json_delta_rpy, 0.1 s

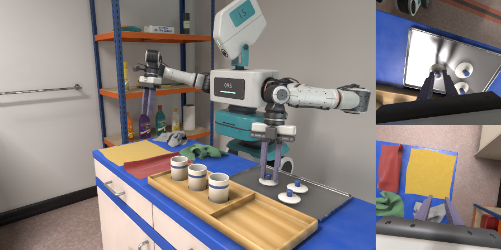R 497 -185 156, 17 0 -99, -1 -100 0, 40. L 414 448 33, 15 7 -99, -41 91 1, 27. Base. Camera 1114 934 404, -59 -77 -24, -79 61 -1

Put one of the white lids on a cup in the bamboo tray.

{"left": {"grip": 0.19}}
